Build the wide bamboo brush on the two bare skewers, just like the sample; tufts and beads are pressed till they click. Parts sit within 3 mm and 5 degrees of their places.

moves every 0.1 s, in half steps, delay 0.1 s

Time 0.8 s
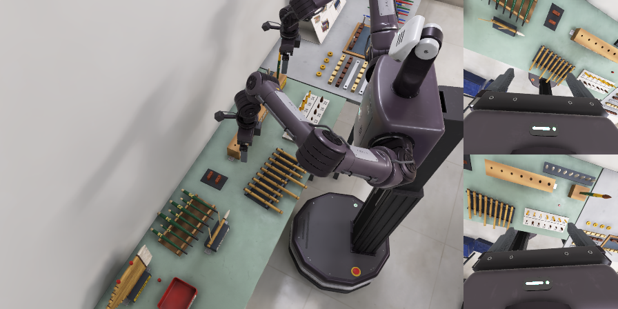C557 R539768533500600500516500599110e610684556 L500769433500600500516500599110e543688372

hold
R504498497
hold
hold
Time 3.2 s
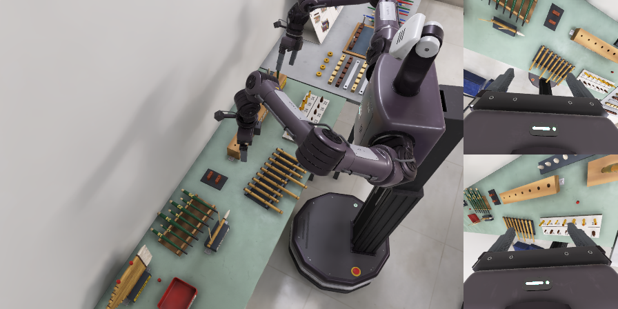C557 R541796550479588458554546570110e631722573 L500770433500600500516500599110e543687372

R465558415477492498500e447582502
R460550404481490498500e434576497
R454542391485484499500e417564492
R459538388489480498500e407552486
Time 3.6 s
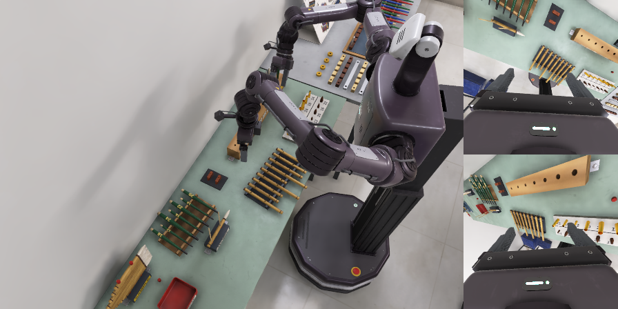C557 R531809527485580442549557566110e616742573 L500770433500600500516500599110e543687372

R462528393496478499500e406534480
R467524396500476498500e403518474
R471518404506474499500e402506469
R475516415512474500500e403492464
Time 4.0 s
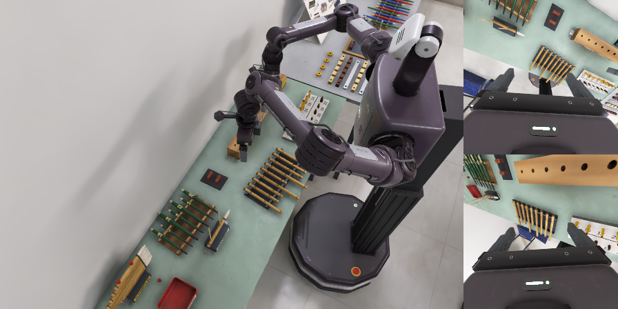C557 R523815505498580440537556574110e595747568 L500770433500600500516500599110e543687372

R478514429516476501500e409480461
R479510445519476502500e414472458
R480508459523476504500e422462454
R478506474525478505500e429456453
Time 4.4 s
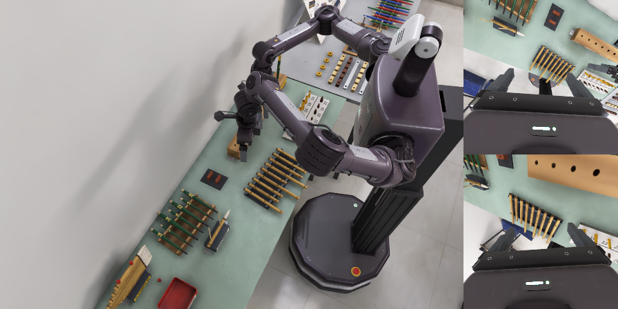C557 R517818493507588453521545587110e577740560 L500770433500600500516500599110e543687372

R479502486528482507500e436454454
R477500496528484509500e446452456
R475496507528486509500e454448454
R473492516526488509500e463454456
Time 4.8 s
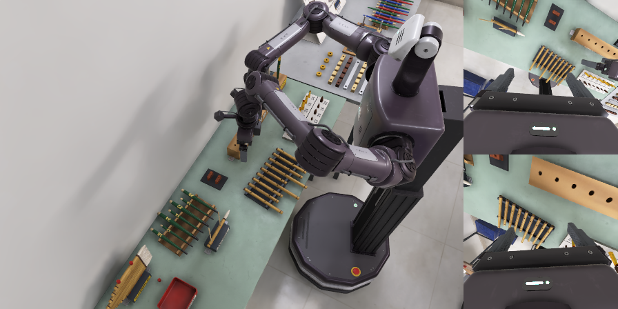C557 R512819491508595471508528596110e567732553 L500770433500600500516500599110e543687372

R473488518524490507500e467460456
R476488521524492507500e474460462
R478486521522494508500e478462464
R482486520518494507500e484472471
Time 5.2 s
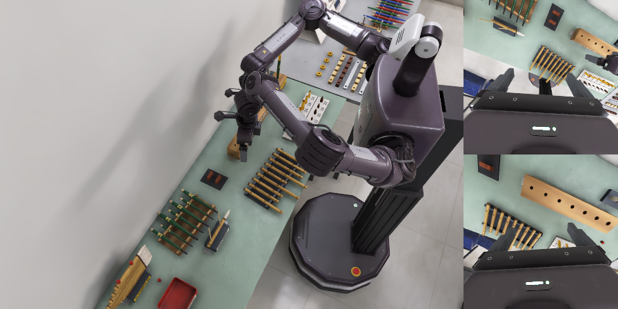C557 R506817496504599490500510599110e561722545 L500770433500600500516500599110e543687372

R485486517513496505500e489478478
R490490512509498504500e493484483
R495492507507498503500
hold
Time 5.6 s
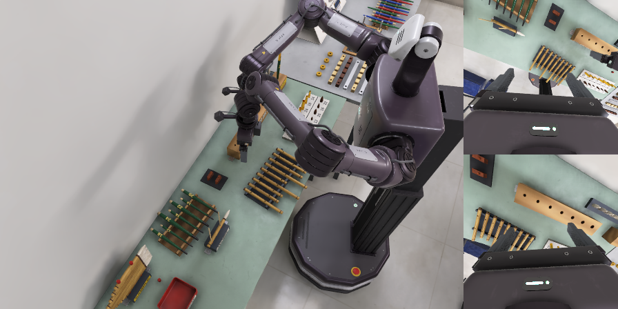C557 R502814500500600500497500600110e559716540 L500770433500600500516500599110e543687372

hold
R502500500
hold
B500498499
B498489495
B494476488
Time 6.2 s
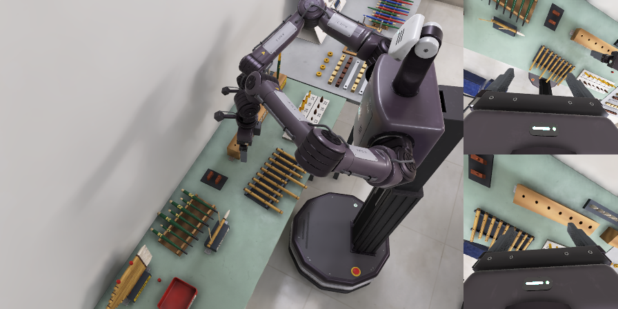C557 R502814500500600500497500600110e559716540 L500770433500600500516500599110e543687372

B491463481
B489455477
B489454476
B490459479
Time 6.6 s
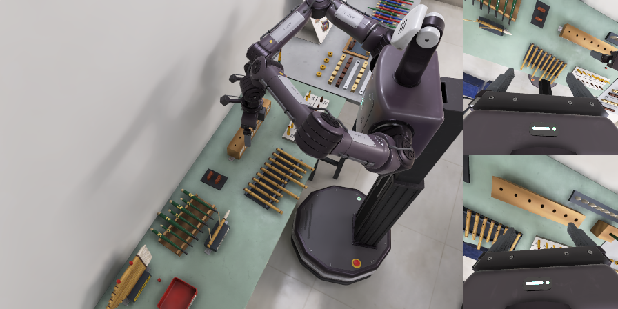C557 R513814524500600500503500600110e574716564 L507769458500600500522500598110e547687397

B493470484
B496485492
hold
hold
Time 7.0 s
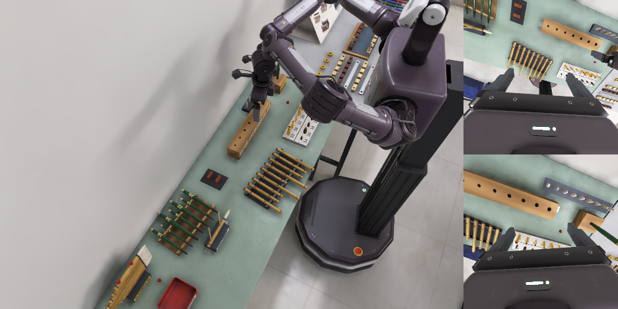C557 R522814540500600499507501600110e581716572 L513769474500600499526501597110e549687407

hold
hold
hold
hold
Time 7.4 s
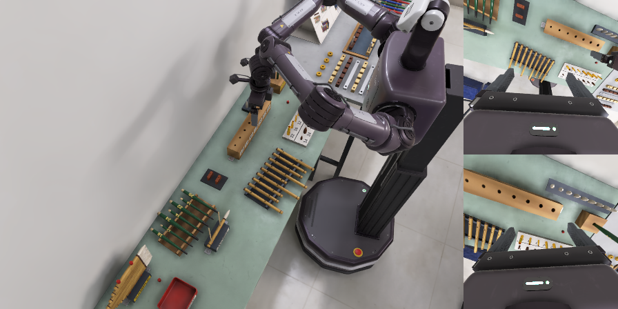C557 R520814537500600500507500600110e581716572 L512770471500600500526500597110e549687407

hold
hold
hold
R500498498500500500460 L501502496500500500460
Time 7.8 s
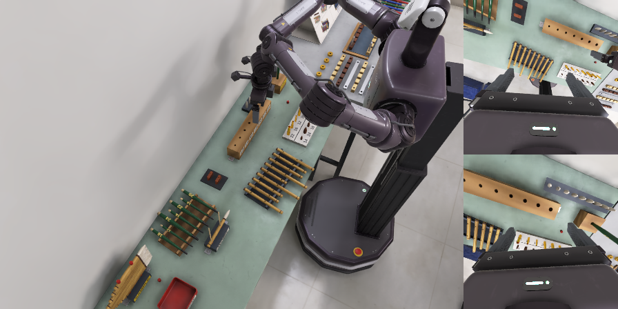C557 R521814539500600500507500600110e581716573 L512770472500600500526500597110e549687407

R485498509500500500460 L502514489497504496460
R467500521500500500460 L504532479496508493460
R443510532 L502560461493512487460
R426526539 L499586443490516482460
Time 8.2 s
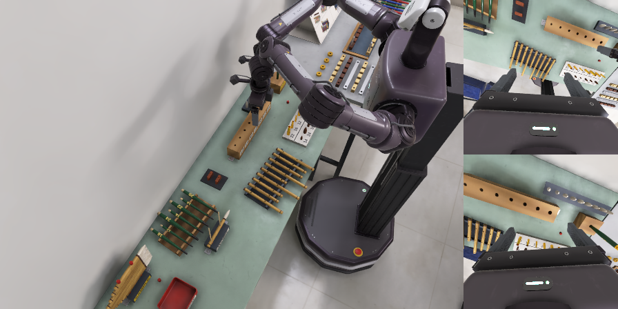C557 R515814542500600500507500600107e578718569 L512775469504600498530501595086e546691407

R433554534500500502460 L497600433487520478460e473540518
R452580526502500502460 L498604429487522476460e473542526
R476592515502500502460 L502604428489522476472e471550530
R493590505500500502465 L502606430489520478500e470560534
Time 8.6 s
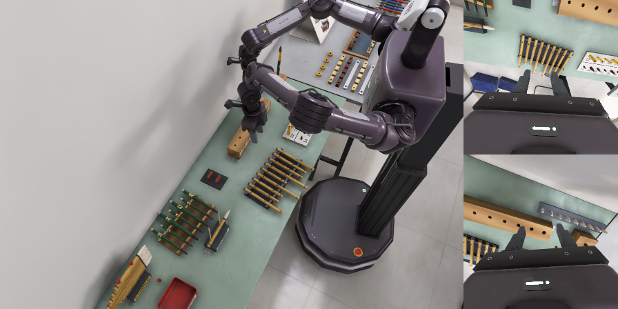C557 R503826548501600500507500600057e571726561 L511794456518598488543503590036e542697409

R502568502 L504610438492518479500e470570543
R504542501 L502612449492516481500e472580544
R504518501e497528486 L500612461495512487500e475596538
R504504499 L501612473496508491500e479604529
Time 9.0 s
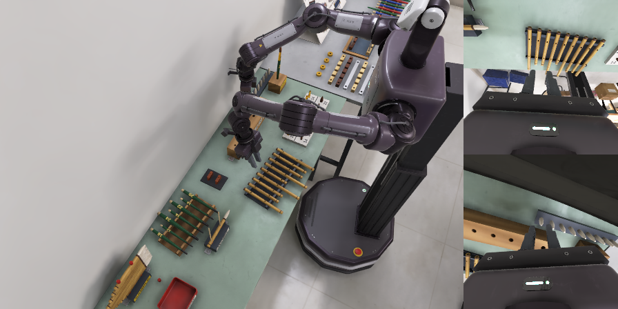C557 R501842549500600500507500600022e569738556 L511822442533591477556501583022e535717417

L503604483e489596529
L504588491500502498500e496582529
L504562497e499564525
L504538501e501546516
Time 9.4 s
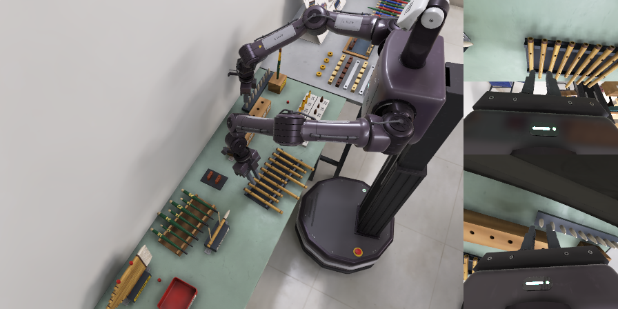C557 R501842549500600500507500600022e569738556 L510842438536590474559499581022e534732421

L504516499e502526508
hold
hold
L502498500
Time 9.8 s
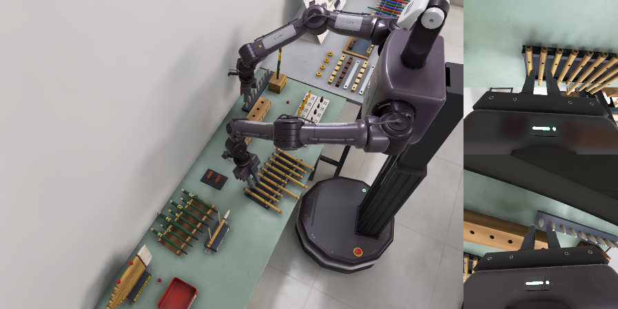C557 R501842549500600500507500600022e569738556 L511848438536590475559499581022e534737422

hold
hold
hold
hold
R506498501 L506498499
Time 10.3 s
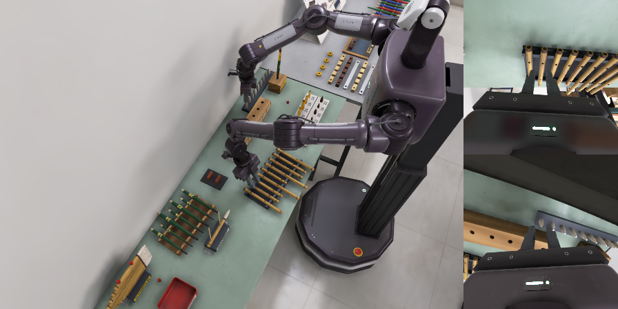C557 R501842549500600500507500600022e569738556 L510848438536590475559499581022e534737422

R508496500 L508496498
R508496500
hold
hold
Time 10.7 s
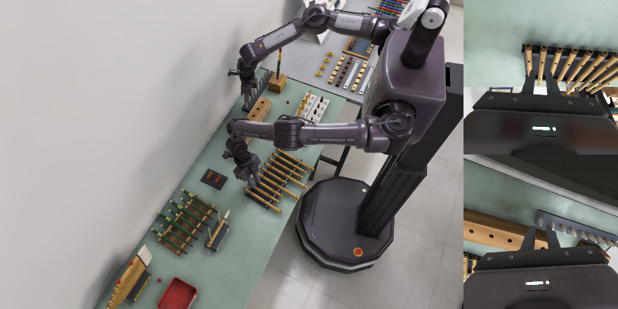C557 R502842550500600500507500600022e570738557 L511847438536590475559499581022e534736421

R504500499 L502500500
R504510499 L502508502
R504524499 L503518504498500500500
R504544501 L504532501
R504554501 L504540501
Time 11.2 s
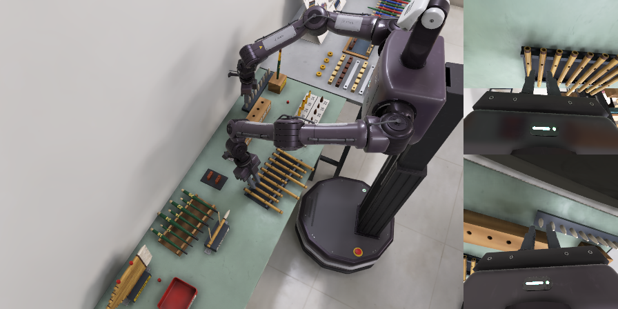C557 R502845549500600500507500600022e569740556 L511850439536590474559500581022e534739423

R504546499 L504536499
R506528499 L504524499e509536515
R506512499
L504500497
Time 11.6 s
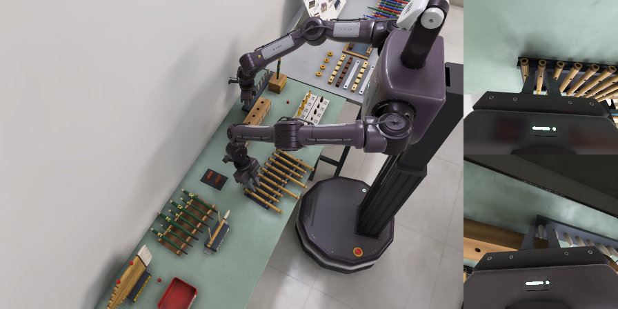C557 R502855550500600500507500600022e569747551 L511857439536590474559500581022e536746426

hold
R506498501500500500478 L504498499500500500478
hold
hold
hold
